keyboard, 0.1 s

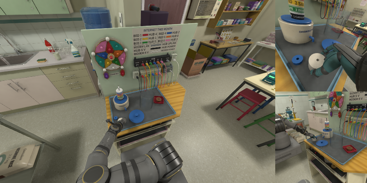R -140 732 391, -33 85 41, 78 0 63, 41, tips 13 2 104, 13 77 105, 6 36 63. Base. Head -18 44. Camera 766, 0 69 72, 100 0 0

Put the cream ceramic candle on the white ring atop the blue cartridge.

> x6 thumb 0 2 0 index 0 -2 0
